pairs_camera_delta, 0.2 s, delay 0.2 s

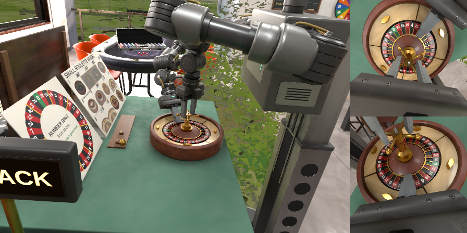R 13 19 1078, 30 91 -28, -89 16 -43, 0. L 51 -12 988, -7 89 45, 73 -26 63, 39. Base. Camera 557, 6 -89 -45

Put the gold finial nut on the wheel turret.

R: position x=+0 y=+0 z=+1 rotation rx=+0.1 ry=+0.0 rz=+0.0 | L: position x=+0 y=-11 z=-6 rotation rx=+0.0 ry=+0.1 rz=+0.0 grip=+5 | base forward=+0 left=+0 turn_left=+0.0
